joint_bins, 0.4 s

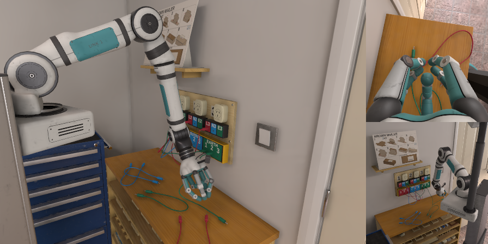R joints 28 59 108 96 -34 120, 426 -353 108, -14 -55 -82, -40 79 -46, 21, tips 0 -18 147, 18 -6 147, 10 13 146, 12 -17 93, -16 -5 147. Torso joints 942. Camera -250 -697 593, 81 53 -26, 55 -84 2

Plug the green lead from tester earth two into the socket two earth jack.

128 152 103 130 128 126 34 128 128 128 128 128 128 128 128 128 128 128 128 128 128 128 128
